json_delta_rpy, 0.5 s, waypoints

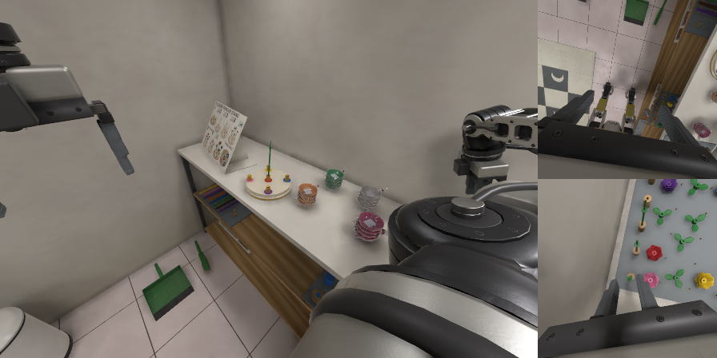R -32 -741 181, -34 -15 -93, -41 91 0, 30. L 404 -14 373, 0 0 -100, 0 -100 0, 110. Base. Head -45 35. Camera 102 -62 503, 58 -58 -57, -71 -71 0

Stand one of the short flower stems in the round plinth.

{"right": {"position": {"x": -2.8, "y": -1.2, "z": -56.0}, "rotation": {"roll": 0.0, "pitch": 0.0, "yaw": -3.1}}, "left": {"position": {"x": -0.1, "y": 0.2, "z": 0.0}}, "base": {"forward": -0.2, "left": 0.0, "turn_left": 0.0}}
